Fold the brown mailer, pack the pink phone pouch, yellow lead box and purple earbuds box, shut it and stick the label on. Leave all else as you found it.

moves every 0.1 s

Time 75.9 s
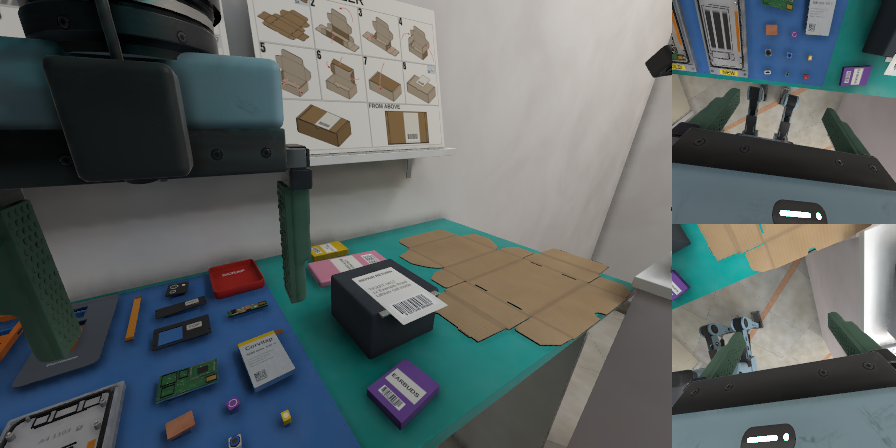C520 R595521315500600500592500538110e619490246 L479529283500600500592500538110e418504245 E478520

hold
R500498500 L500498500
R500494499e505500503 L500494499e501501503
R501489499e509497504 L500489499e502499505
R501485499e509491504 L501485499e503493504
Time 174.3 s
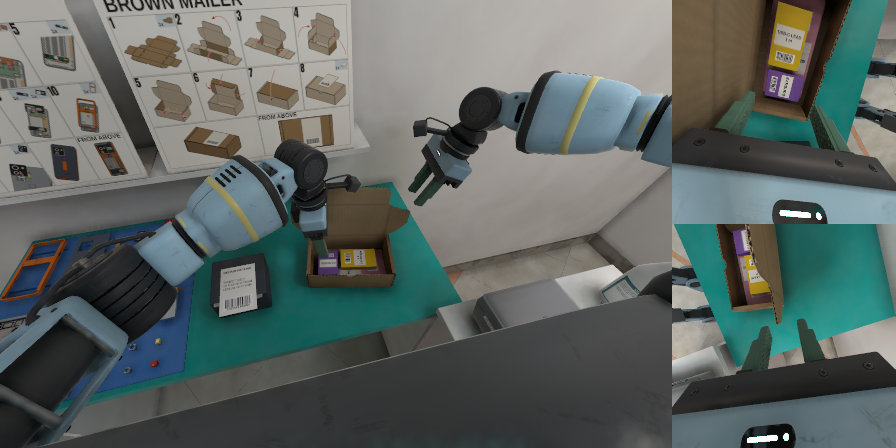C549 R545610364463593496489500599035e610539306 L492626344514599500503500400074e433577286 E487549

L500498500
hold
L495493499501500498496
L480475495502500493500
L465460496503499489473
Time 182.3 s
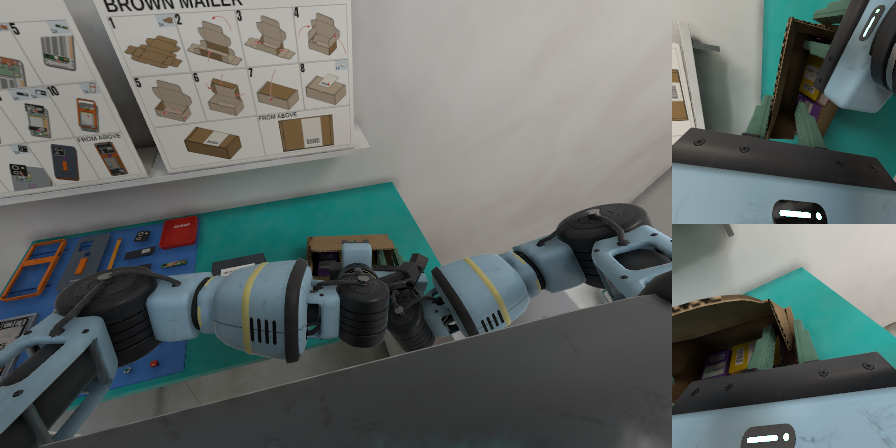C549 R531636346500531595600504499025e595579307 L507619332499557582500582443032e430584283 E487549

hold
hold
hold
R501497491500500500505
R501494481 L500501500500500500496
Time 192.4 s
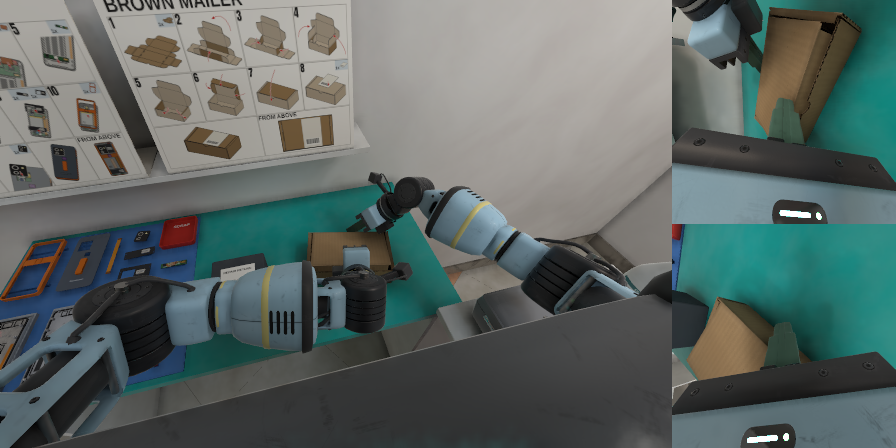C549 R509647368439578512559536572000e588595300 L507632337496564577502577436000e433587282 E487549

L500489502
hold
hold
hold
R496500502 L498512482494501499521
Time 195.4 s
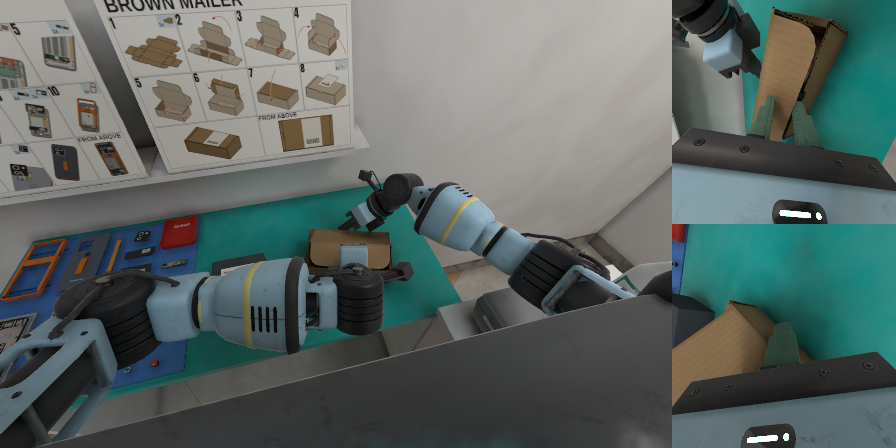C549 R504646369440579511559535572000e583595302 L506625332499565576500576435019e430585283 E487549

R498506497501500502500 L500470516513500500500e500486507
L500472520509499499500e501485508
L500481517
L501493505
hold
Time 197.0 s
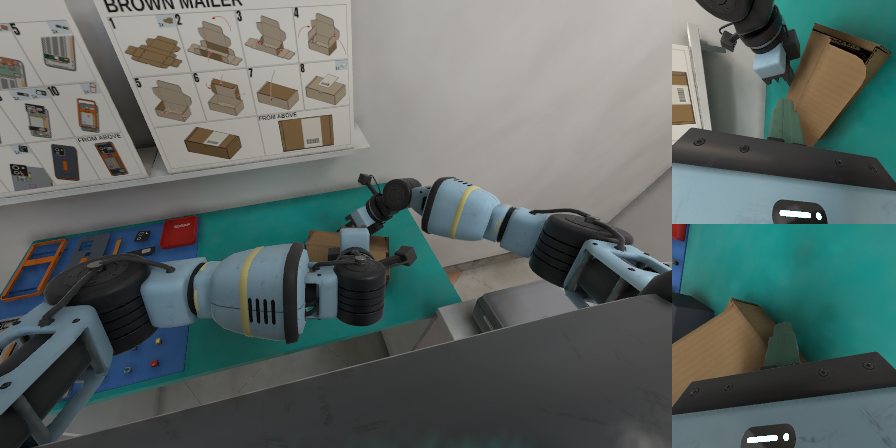C549 R503648368439578512559536572000e588583308 L506616337499557582500582443000e430580285 E487549

R499500499499500500500e500483509
Re499483509
R500501500e499484507
Re499490504
hold
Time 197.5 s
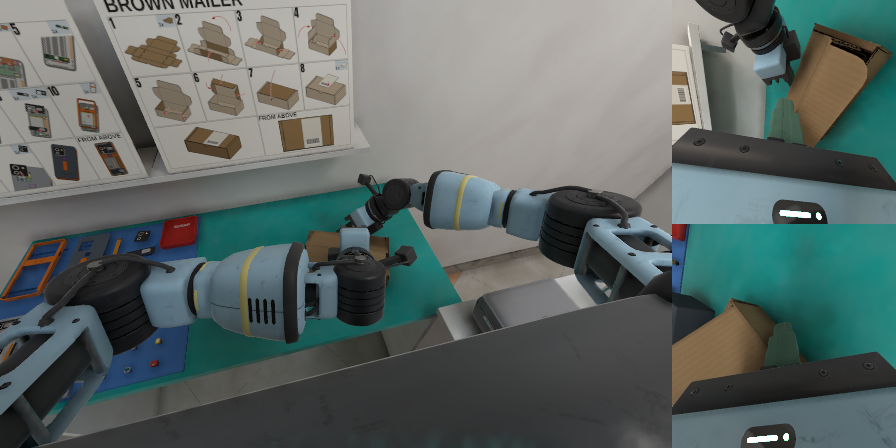C549 R503647368438578512559536572000e587575312 L506616337499557582500582443000e430580285 E487549

hold
hold
L493505486505507500518
L488512473510513500540
L488521470514509499500
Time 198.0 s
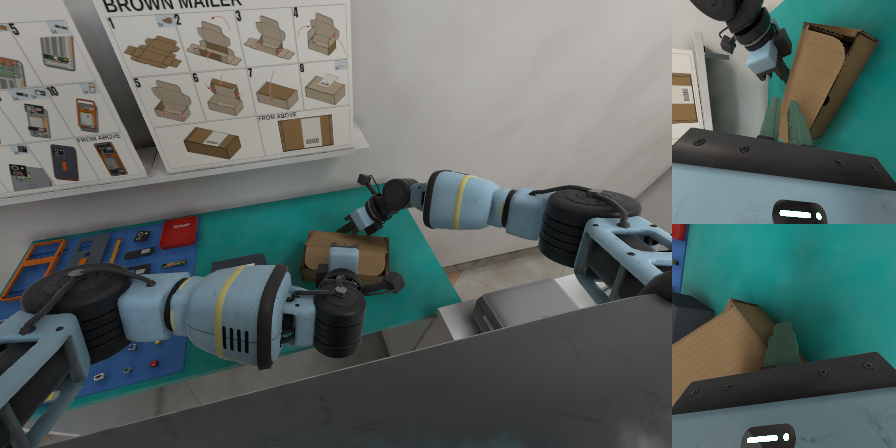C549 R503648368438578511559536572000e587575312 L503619330508549587495587452019e423582283 E487549

R500500500 L494524477517503498535
L500521492516501498500
L503513509514500499500
L503508519509500499500e508502501
L502506521504500499500e506497503
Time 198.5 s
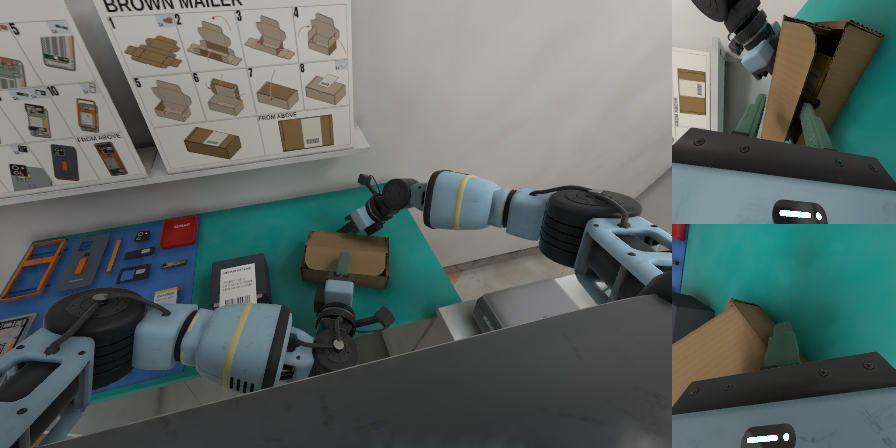C549 R503648368438578511559536572000e588575312 L503627331511526596497597474047e423590279 E487549

L501504521
R503498501 L502503518500500500490
R516489505500501500500 L502501510
R531478510500503500509 L501498504500500500484
R544473509500508499500 L501495502
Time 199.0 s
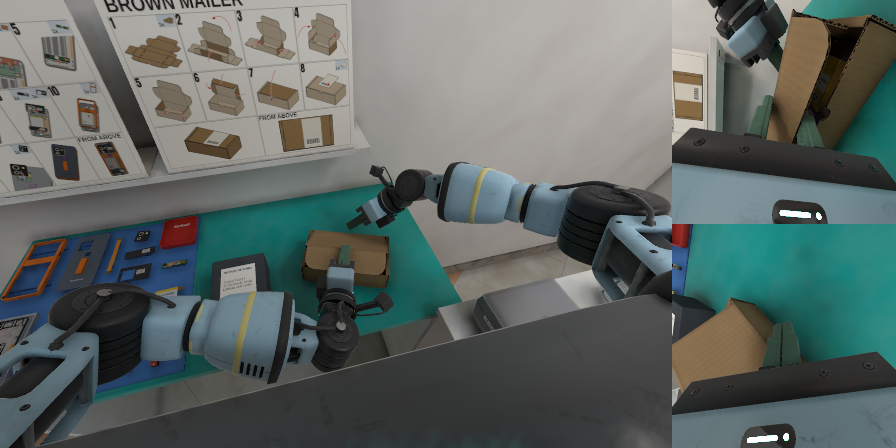C549 R512641371439578514562536570007e593572311 L504628338511525596497597475030e425589280 E487549

R551475504500514498524e543473487 L500495502500500500490
R553478496501520497500 L500492501500500500491
R550482487501522495526 L499492500500500500492
R541488480501520494500 L500490500500500500500
R532493477502518493500 L500491500
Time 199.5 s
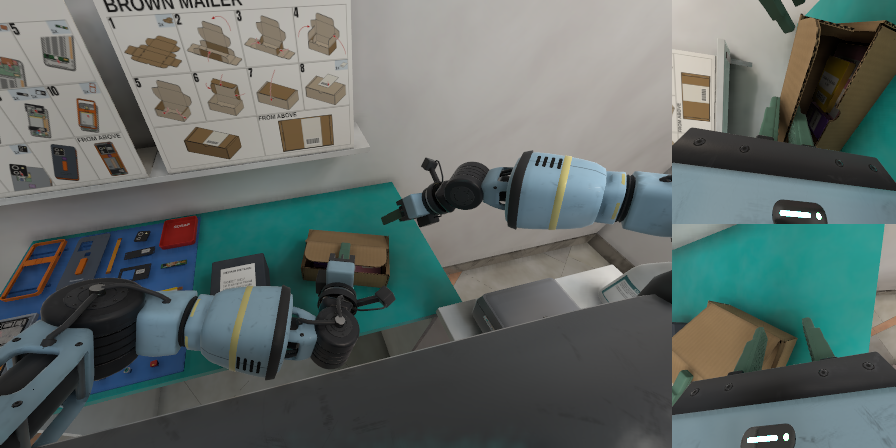C549 R538631365455582536585528544048e616558301 L504623338511525596497597475013e424587281 E487549

R527496475502518492524 L500491500500500500496
R523498471504519492500 L500492500
R520500466506520492500 L500494499
R515500461509521492524 L500496499e500495502
R507502455512522491500
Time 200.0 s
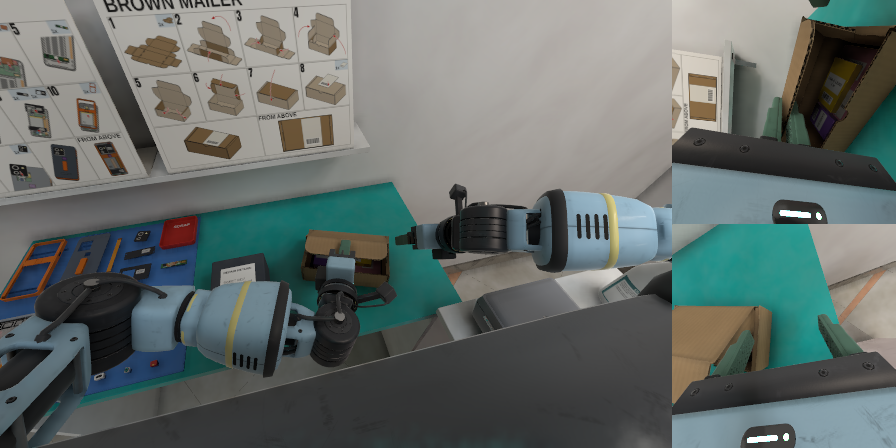C549 R548630347485581557599510512093e625559291 L504620338511525596497597475007e423585282 E487549

R496505453514521492514e483526511 L500499500
R480508458515518493500e462538526
R472508468513514494500
R480506482507508497500
hold
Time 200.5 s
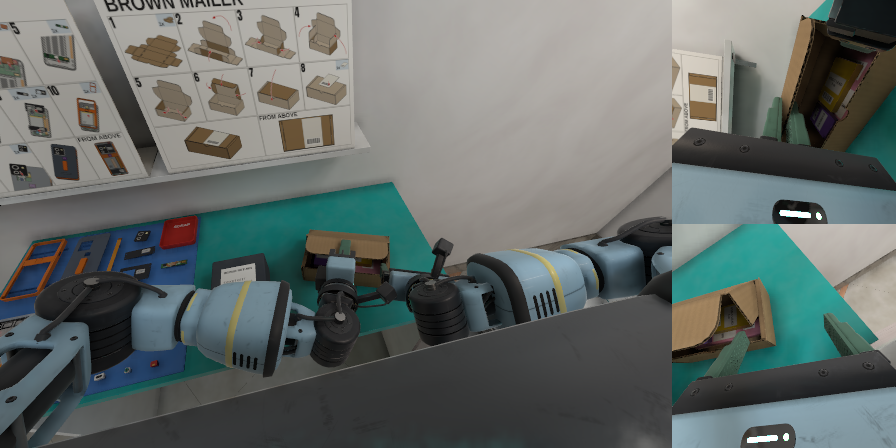C549 R540633330508567574599501488100e610576299 L504620338511525596497597475007e424585282 E487549

hold
hold
hold
hold
hold
R499500500
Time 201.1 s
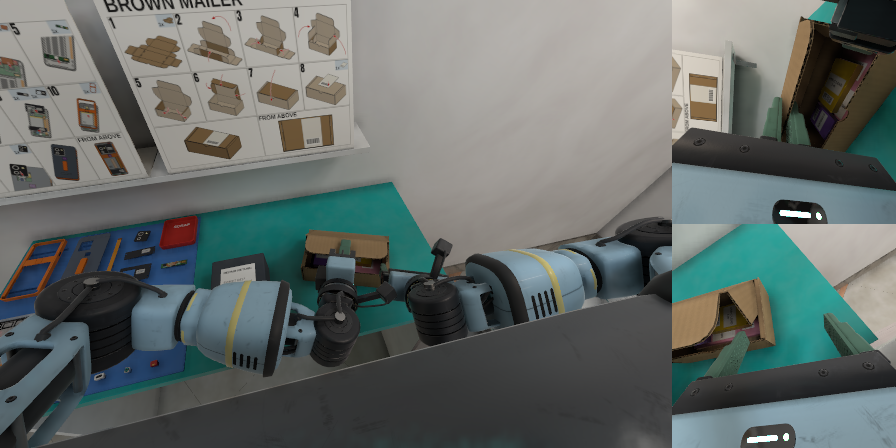C549 R540633330508567573599500488100e609576300 L504620338511525596497597475008e423585282 E487549

hold
hold
R500508511499500500500
R499516522497500500500
R500523527496500500500
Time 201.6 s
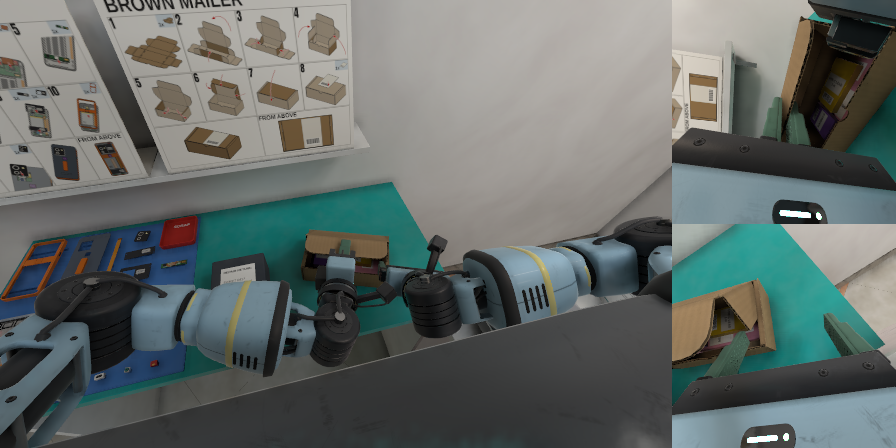C549 R540637334509569572599500488100e608576300 L504620338511525596497597475008e423585282 E487549

R501527528e495501503
R502527525499500501500
R502522520
R501516513
R500511508
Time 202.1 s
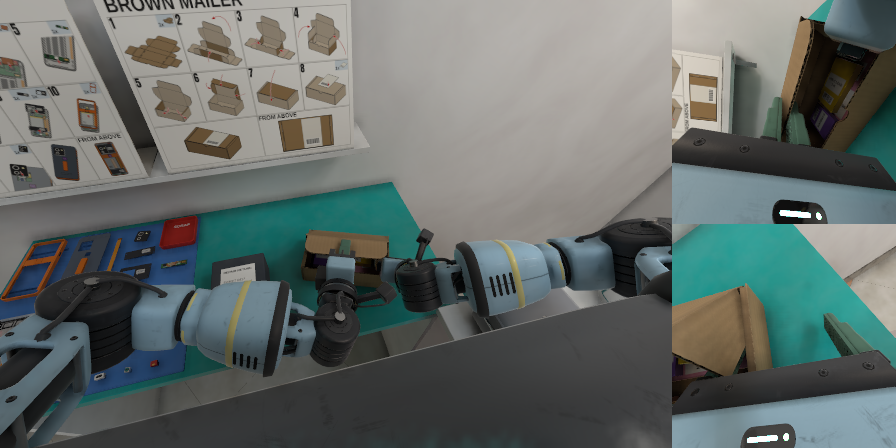C549 R541649346508571570599500488100e606578301 L504620338511525596497597475008e423585282 E487549

R500506504
hold
R501503500499500499500
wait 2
R500503501
R498503501
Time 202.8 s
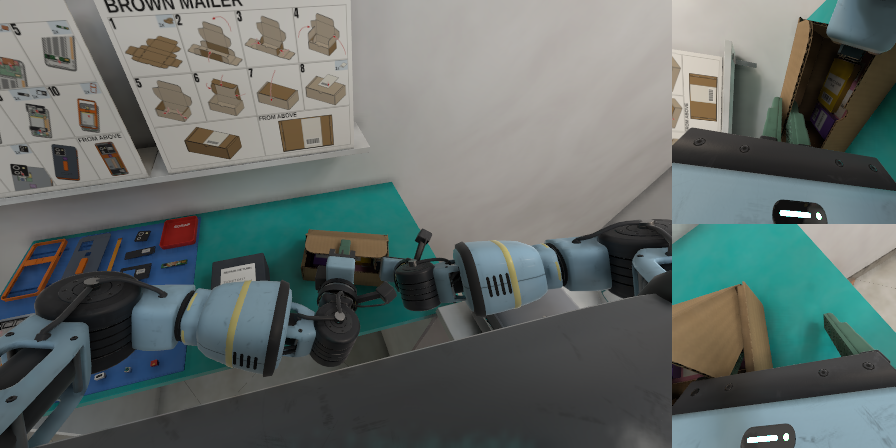C549 R540650348507570571599501489100e605579301 L504620338511525596497597475008e423585282 E487549

R496502501
R495502501
hold
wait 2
R502502500
R504501499
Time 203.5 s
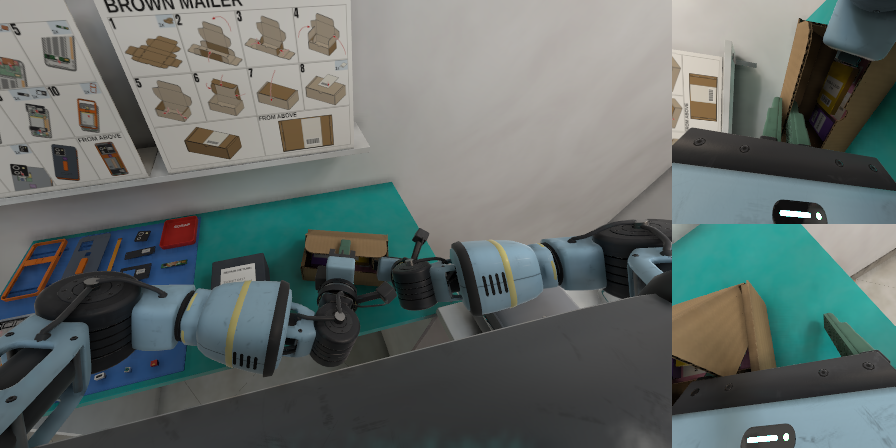C549 R539650348507570571599501489100e604579302 L504620338511525596497597475008e423585282 E487549

R505496496
R503489491
R499476483500499500500e507490501
R498467473500498500500e509487500
R500464467e510489498
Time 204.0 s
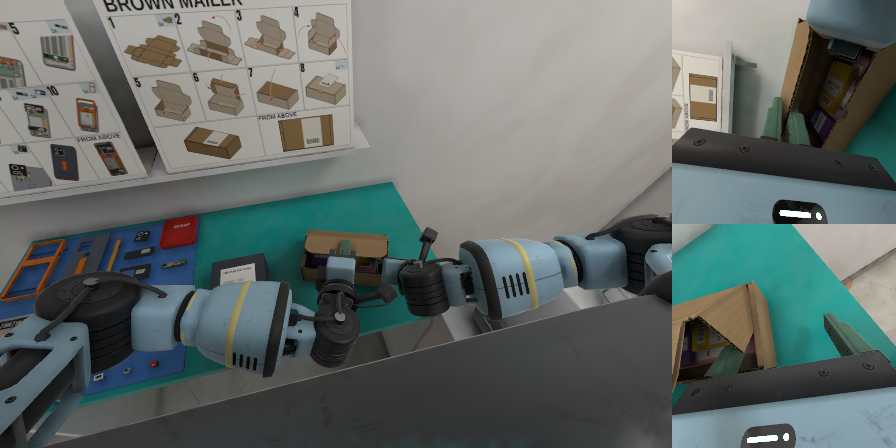C549 R540641340507571570599501490100e608575301 L504620337511525596497597475008e423585282 E487549

R505467470499499500494e512489495
R519477492495494502500e531476483
R530487516491489504494e545464471
R523494536489484505500e536465475
R508498547489481506494e517475489
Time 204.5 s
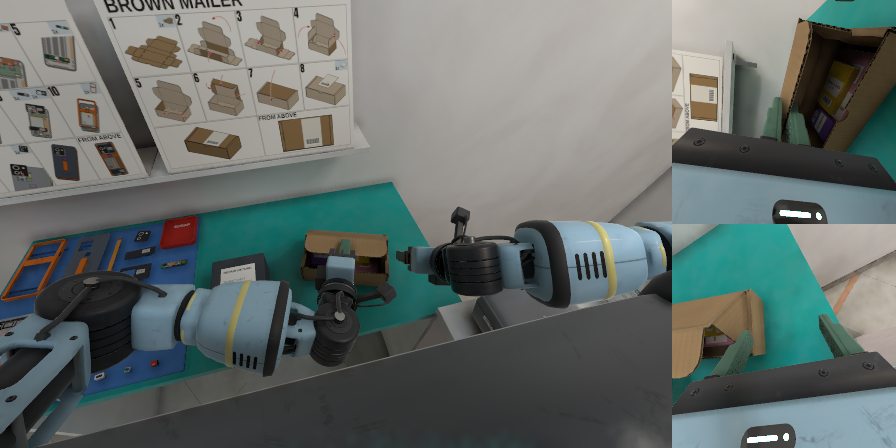C549 R548630341493579561600505505088e623562292 L504620338511525596497597475008e423585282 E487549

R493499551490479507500e501484503
R484500549492478507494e490489514
R474501543495478508500
R468505535497479509494
R464506529498480509500
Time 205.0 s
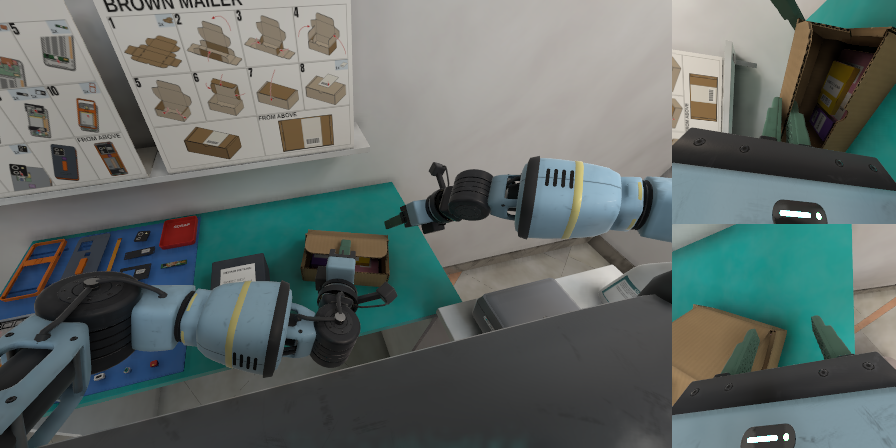C549 R539631365461582541589521541070e617557299 L504620338511525596497597475008e423585282 E487549

R462507525499482508494
R461510521499483507500
R459520513497486506494
R459528505496490504500
R465529497497494502494
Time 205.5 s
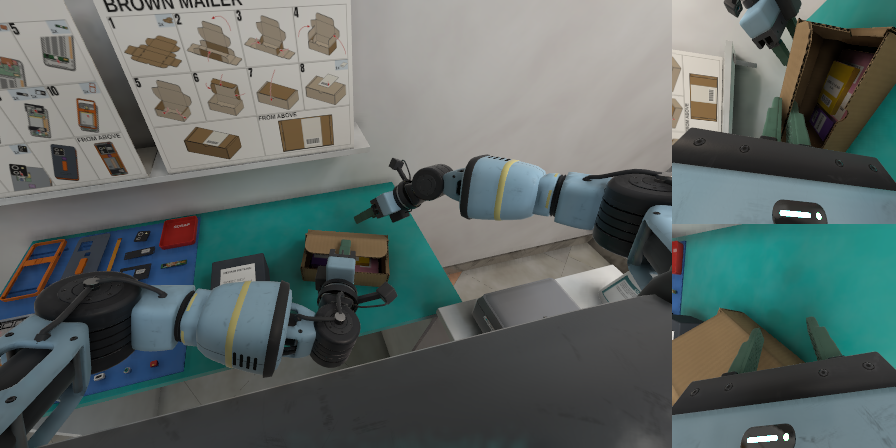C549 R517640374442578523570534562058e598567310 L504620338511525596497597475008e423585282 E487549

R474524492498497501500
R485516488499499500494
R492509488e497499501
R497504492500500500494
hold
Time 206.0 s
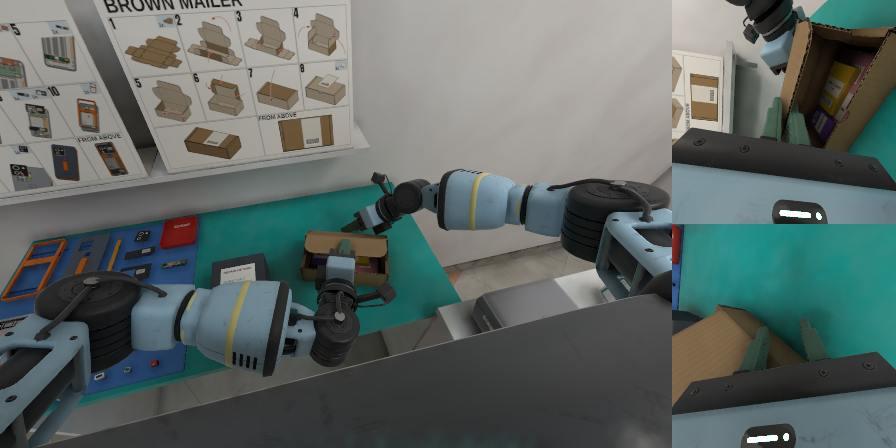C549 R509647371440577521569536563040e593571311 L504620338511525596497597475008e423585282 E487549

R500505496499499499494
hold
R500504498500499499494
hold
R501503498500500499494
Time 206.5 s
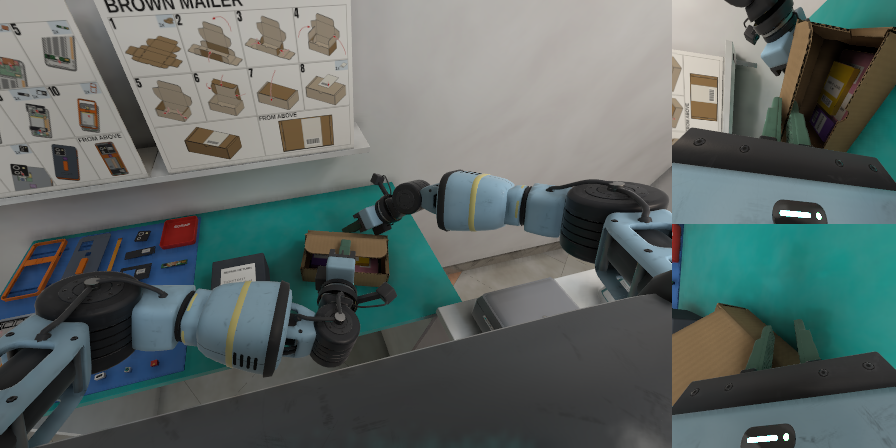C549 R509647370440578520568536564028e593571311 L504620338511525596497597475008e423585282 E487549

hold
R501503499500500500494
hold
R501502499500499499494
hold
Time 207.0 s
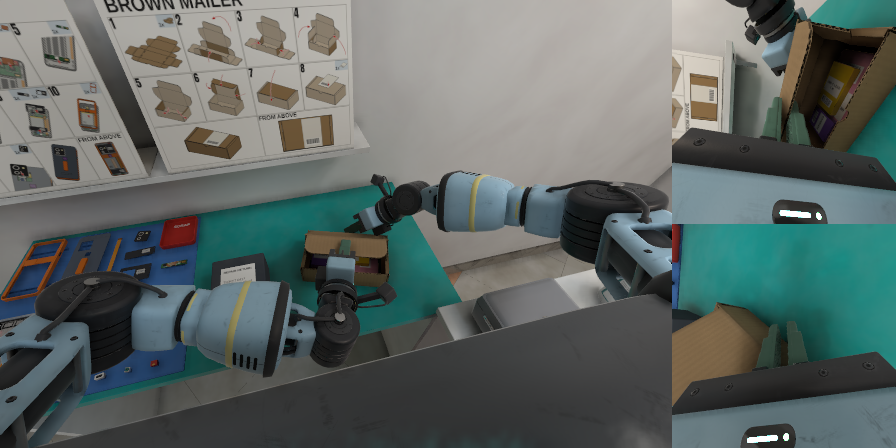C549 R509648370440578520568536563010e593571311 L504620338511525596497597475008e423585282 E487549

R500500499500500500497
hold
R501500500500500500497
L500504498497500500519
R500500499 L501510493494499501500
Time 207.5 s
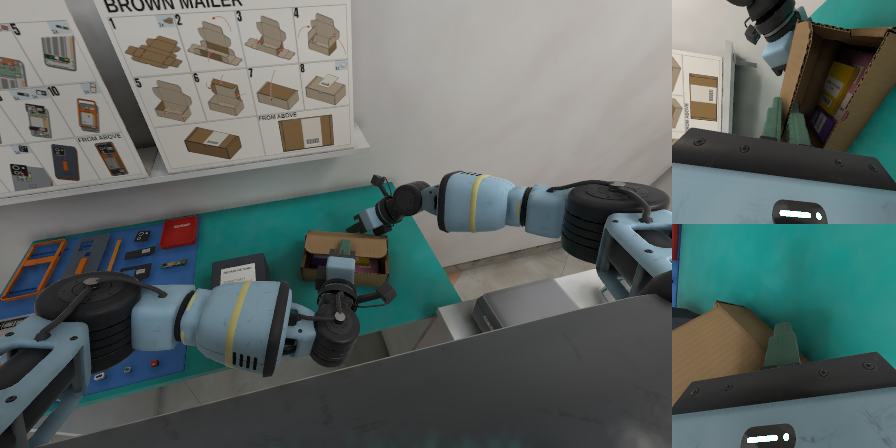C549 R509648369441578520568536564000e593571311 L504620337511526596497597474009e423585282 E487549

R500500498500501500500 L503515489489499501521
R500500498 L506514486485499501500
L506515487483500502495
L505515492484501502500
L502516499488500501500
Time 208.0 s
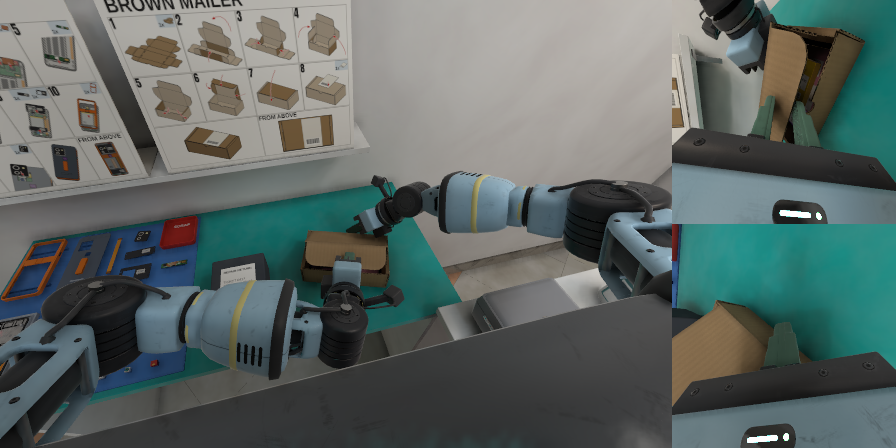C549 R509648369441578521569536563000e593571311 L506628332509550586494587450025e425586281 E487549

L501518503492500501500
L501517505495500501500
L501513508
L501509510e503499502
L500506510
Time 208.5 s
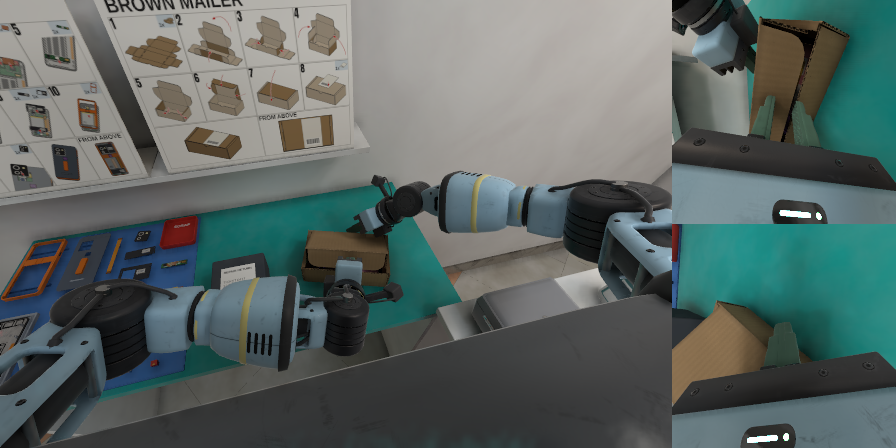C549 R509647369441578521569536563000e593571311 L507635334508557582494582443025e427587281 E487549

L500505510
L500506509
L500507507
hold
hold
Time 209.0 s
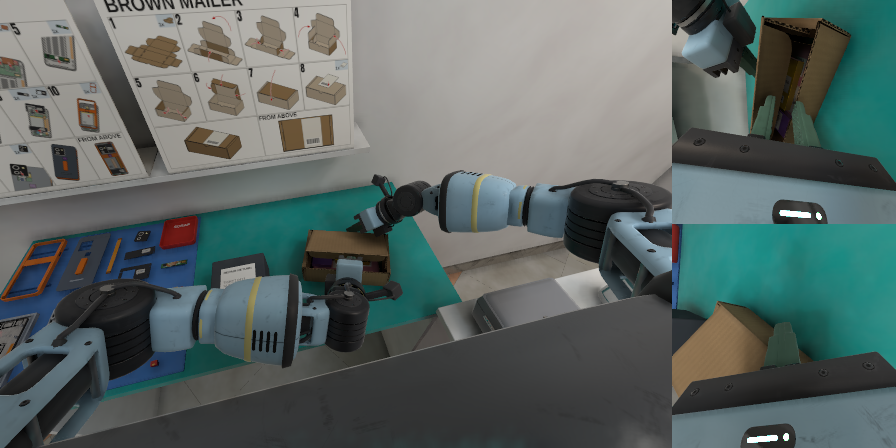C549 R510647369441578521569536563000e593571311 L507637335508557582494582443024e428588281 E487549

hold
L499505502
L500509499500499500500
L499513496
L499512494
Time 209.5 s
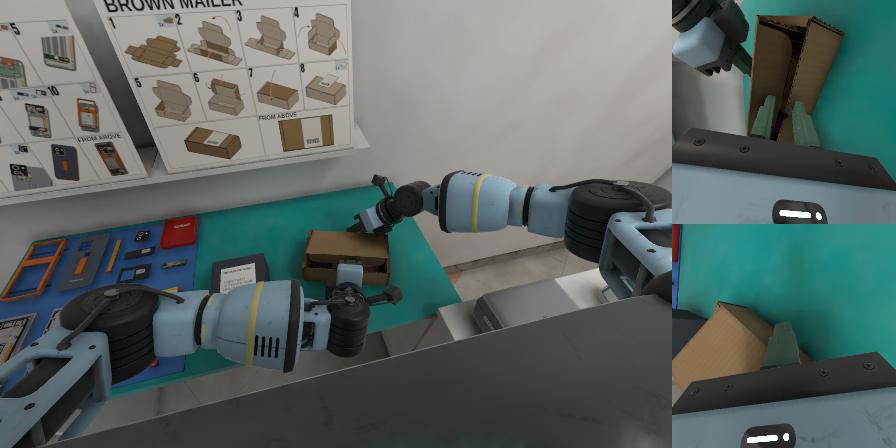C549 R509647369441578521569536563000e593571311 L507640334507557582494582443025e428590280 E487549

R500502500 L498507490
R501502501500499500500 L497498488499500500483
L496480494498500500500
L496462502497500500475e491478511
L495460507495500501500
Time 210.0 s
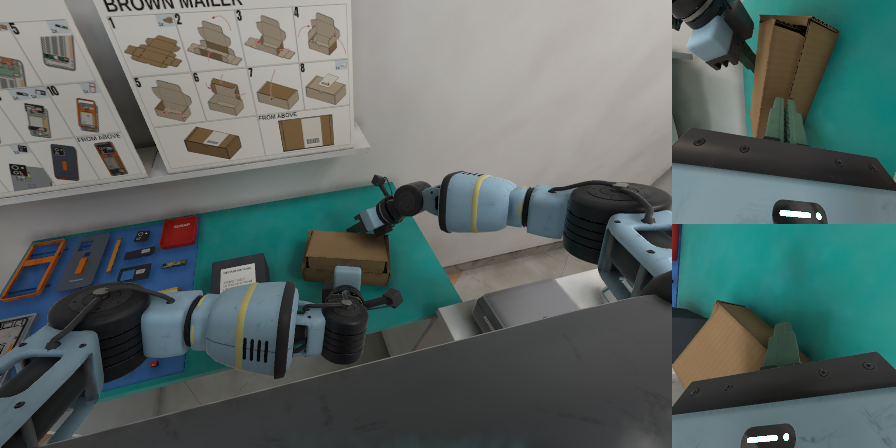C549 R510647369440578520568536564000e593571311 L506633330507559580494581441000e425587281 E487549

L495468512494500501500
L498485520
L501500525498500500500
L502514517
L501521506
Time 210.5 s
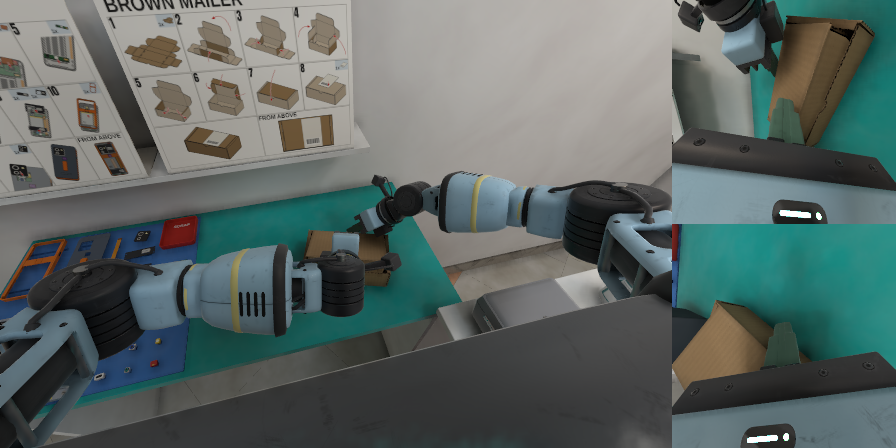C549 R510648369440578520568536564000e593571311 L505627340507564576494576436000e425581284 E487549

L500524499
R500500500 L499522498
L499520498
L499516499e502504498
L499509500
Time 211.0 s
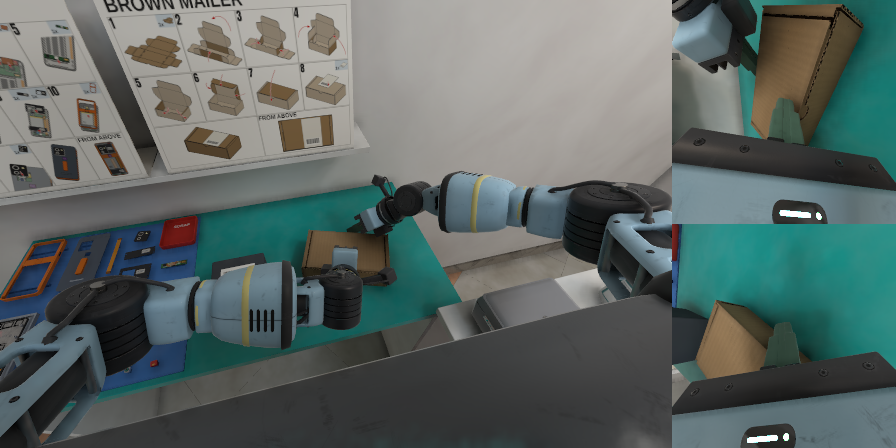C549 R510648369440578520568536564000e593571311 L505638339507564576494577436000e426586281 E487549

hold
hold
L500504500
L500506500
L500505500
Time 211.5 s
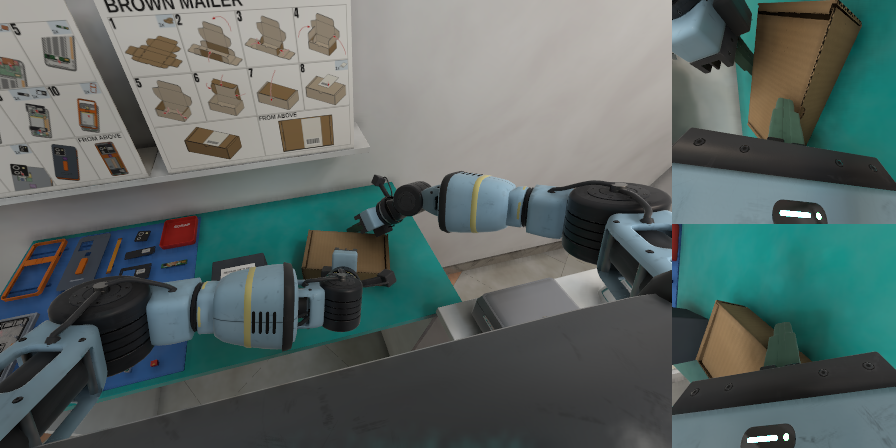C549 R510648369440578520568536564000e593571311 L505639339507564577494577437000e427587281 E487549

hold
hold
R502497509 L499490500
R504492516500498499500 L497477498500499500500
R508482514504490495500 L486470489505495498500
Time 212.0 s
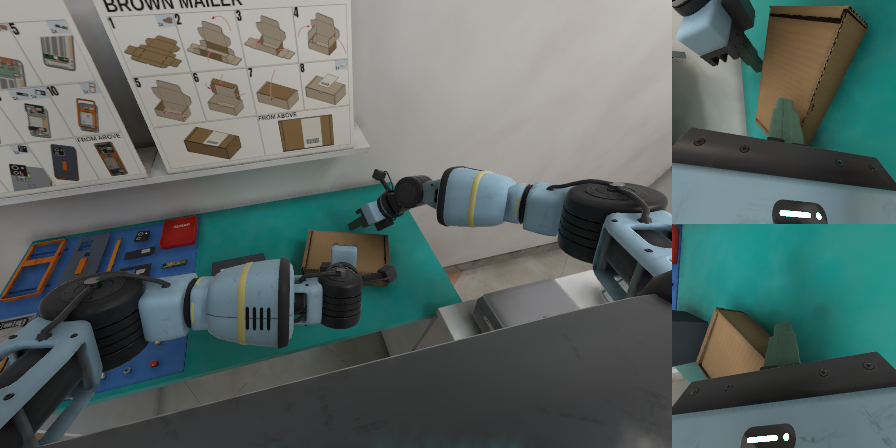C549 R511645373441579519567535566000e592572311 L504633338506563578495578437000e425585282 E487549

R514475505508482491500 L472475476509491496500
R521474495511477489500 L460484467511490495500e467507487
R525477485511474489500 L455492463511490495510e463509482
R527482479510473489500 L453498462511491495500e462511477
R526484477509474490500 L452500462511492495517e463512474
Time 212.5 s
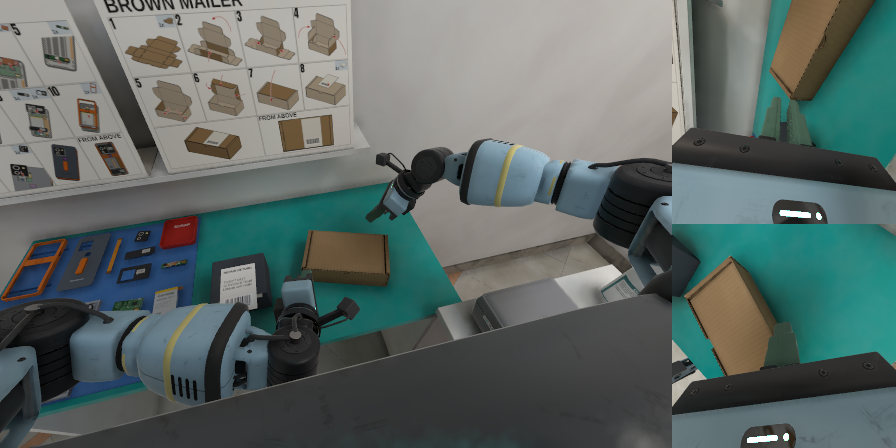C549 R523633368451587509534509594000e600563310 L481627320497546589511588454017e408589274 E487549

R524486478508476492500 L452502462511492496500e465511473
R521488481507479493500 L453503463511492498508e469509473
R513492489504487496500 L456503466511492502500e473513468
L459505470510492506500e476521460
L463511478511492510500e484525459
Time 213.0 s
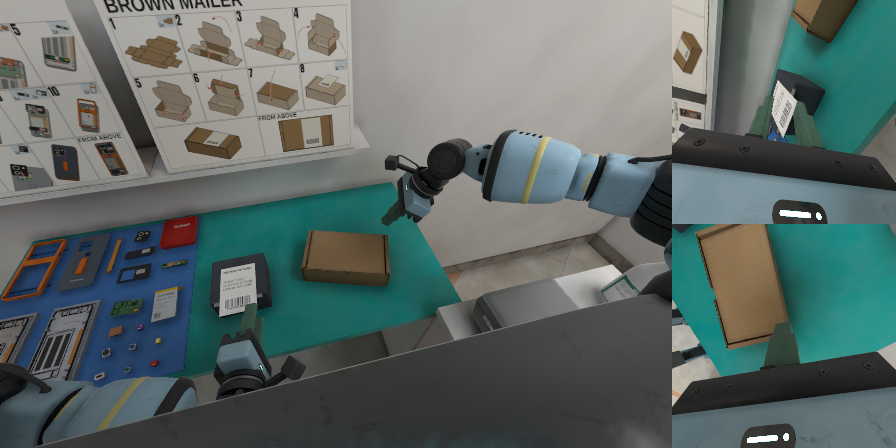C549 R530629361456590505510500600000e607558307 L458629302484528595514596474028e392596257 E487549

L469514486512492513500e494523465
L482510492508494510500e499515480
hold
hold
hold
hold
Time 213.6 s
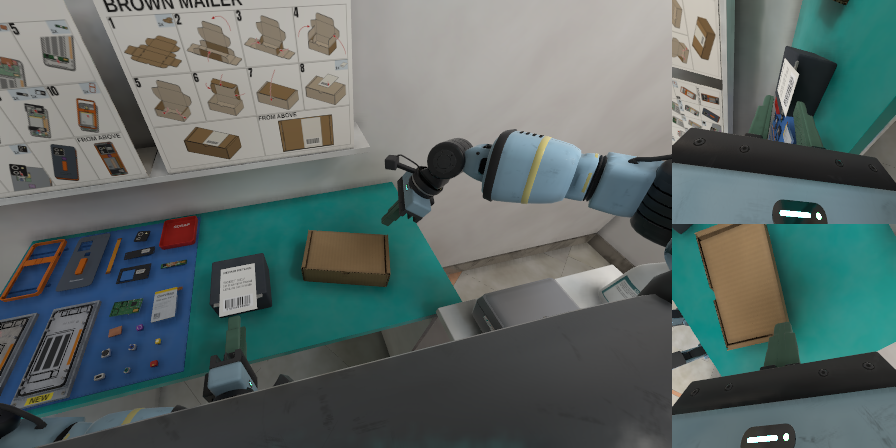C549 R530628361456590505510500599000e607558307 L451632299475517595504599484028e390602248 E487549

hold
L497505508e498501495
L495510517e497503491
L494510519
L494508517499501500496
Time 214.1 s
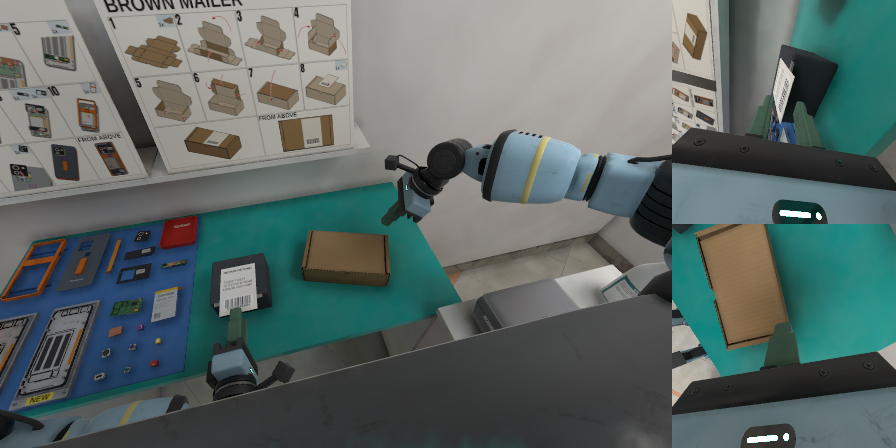C549 R530628361456590504510500599000e607558307 L449636305475517595504599484028e390603246 E487549

L495504516
L496502514
L498501509
hold
hold
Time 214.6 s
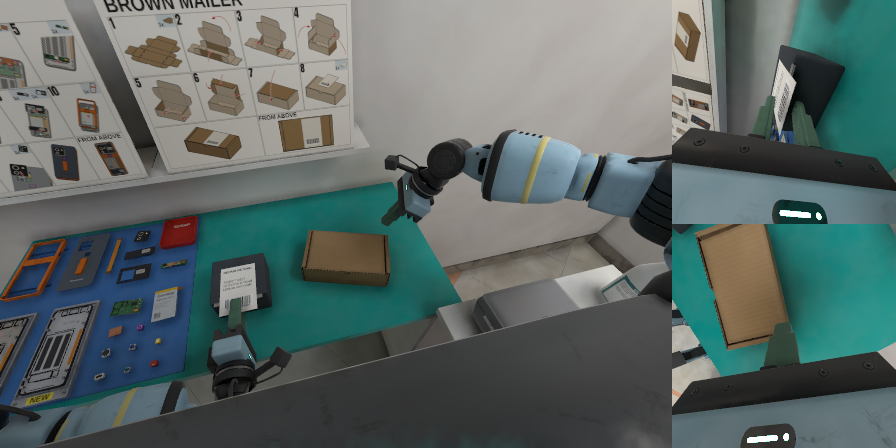C549 R530628361456590504510500599000e607558307 L448637310476517595504598483024e389601247 E487549

L500500499500500500476
hold
L500500500
hold
hold
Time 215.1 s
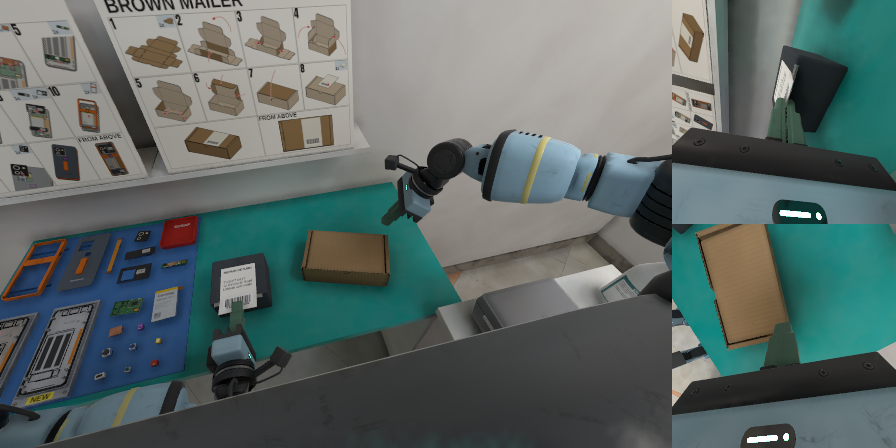C549 R530628361456590505510500599000e607558307 L448636311476516596503599484000e389601247 E487549

hold
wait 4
R500499501
hold
hold
hold
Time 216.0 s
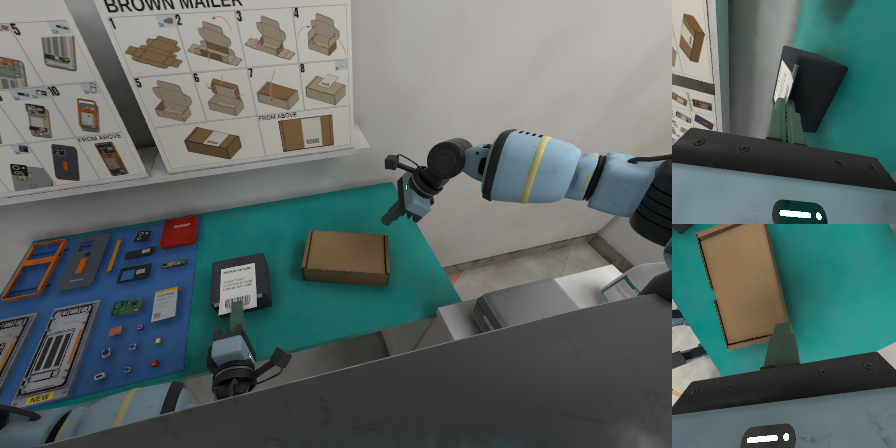C549 R530628361456590504510500599000e607558307 L448636310475516596503599484000e389601247 E487549

L502496492500500499500
L504488485
L507479478
R501499499 L508473481498500499500e498504491
L515475494496502499500e504505498
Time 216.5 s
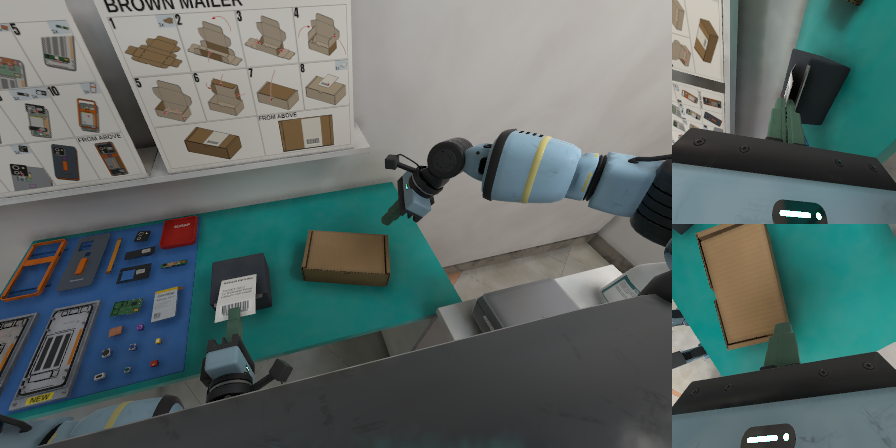C549 R530628361456590505510500599000e607558307 L450628303476517596504599483000e388602244 E487549

L523481509496504500500e511502511
L533488525496506500500e520500524
L540494535495507499500e526499529
L544497539495508499500e528498530
L544496540495509500500e528495530
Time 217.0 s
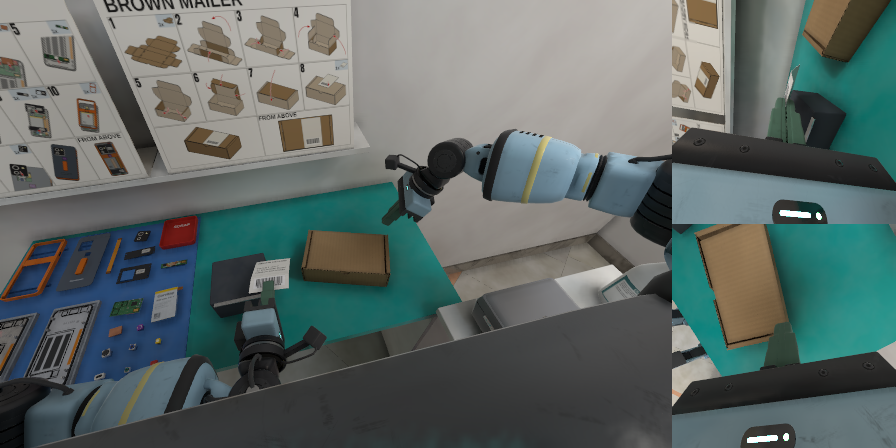C549 R531628361456590504510500599000e607558307 L468622317486526596503597474000e399602256 E487549

L544496540495509500500e528493529
L544496540495509499500e529491527
L544496540495509499500e530489526
L543497539495509499500e531489524
L542500532495507500500e532491520
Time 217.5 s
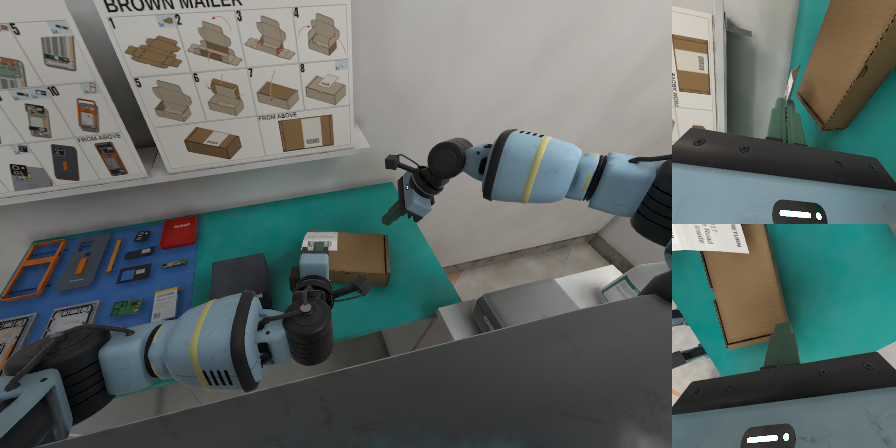C549 R531628361456590504510500599000e607558307 L492620338502535594499594465000e415598270 E487549

L540502523495506500500e532493515
L538507509496504500500e531498508
L533511499497502500500e529503503
L520509496
L506503498499500500500
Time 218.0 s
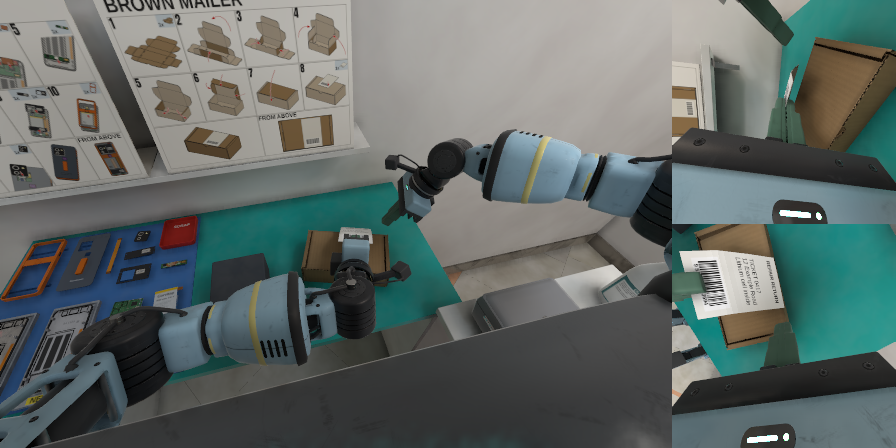C549 R530628361456590504510500599000e607558307 L510623343507540591496591460000e431597275 E487549

hold
hold
L500506501500500499500
R497501499 L501511501
R482503497500499500500e489499508 L500515496498500500500
